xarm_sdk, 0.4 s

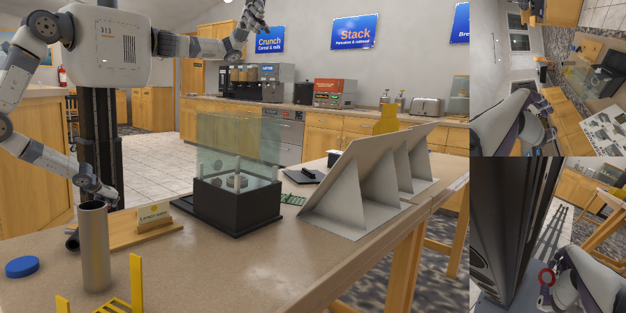R 3 -32 635, -27 0 -96, 0 100 0, 20, tips 16 22 107, 17 69 109, 6 44 67, -10 41 59, -21 40 54. L 498 350 1356, 76 0 -65, 0 100 0, 25, tips 15 -27 124, 24 -67 125, 6 -67 126, -10 -40 66, -21 -39 59. Camera 1266 -516 1174, -70 68 -23, 69 72 4
right.set_servo_cartesian([2.6, -32.4, 635.1, -179.9, -15.9, 180.0])
right.set_gripper_position(173)
right.move_thumb(16.3, 21.9, 107.4)
right.move_index(16.9, 69.0, 108.5)
right.move_middle(6.2, 43.8, 66.8)
right.move_ring(-10.3, 41.4, 59.4)
right.move_little(-21.3, 40.3, 53.7)
left.set_servo_cartesian([497.9, 349.5, 1356.1, -179.9, 49.4, -179.8])
left.set_gripper_position(221)
left.move_thumb(15.4, -26.8, 124.3)
left.move_index(24.1, -66.6, 124.9)
left.move_middle(6.4, -66.9, 125.5)
left.move_ring(-9.8, -40.0, 66.1)
left.move_little(-21.1, -39.5, 59.2)

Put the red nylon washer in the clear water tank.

right.set_servo_cartesian([19.2, -36.7, 654.9, -179.8, -12.4, 180.5])
right.set_gripper_position(44)
right.move_thumb(15.3, 23.9, 106.0)
right.move_index(18.0, 63.9, 106.3)
right.move_middle(6.2, 43.8, 66.7)
right.move_ring(-10.6, 41.7, 59.1)
right.move_little(-20.8, 40.3, 53.6)
left.set_servo_cartesian([497.9, 349.6, 1356.3, -179.9, 49.4, -179.8])
left.set_gripper_position(220)
left.move_thumb(15.4, -26.9, 124.3)
left.move_index(24.1, -66.5, 125.0)
left.move_ring(-9.9, -40.0, 66.2)
left.move_little(-20.8, -39.5, 59.2)
